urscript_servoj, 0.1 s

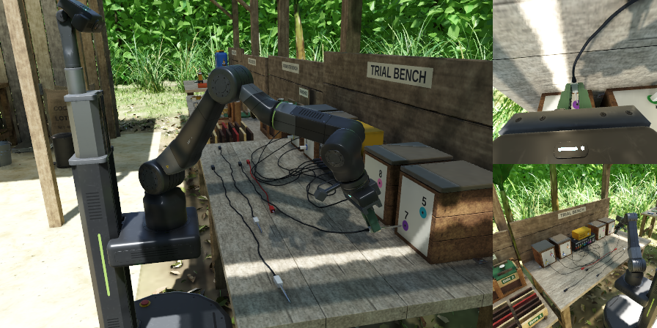R joints 41 50 50 19 61 -48, 598 -468 60, 43 0 -90, -1 100 0, 12. Torso joints 325. Base. Camera 153 -1291 512, 15 94 -30, 99 -16 -3
servoj([0.7169, 0.8776, 0.8761, 0.3267, 1.0703, -0.8415])
rq_move(228)
set_torso([0.325])
set_base([0.000, 0.000, 0.0000])

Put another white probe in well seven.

servoj([0.7071, 0.8949, 0.8482, 0.3215, 1.0747, -0.8264])
rq_move(255)
set_base([0.000, 0.000, 0.0001])
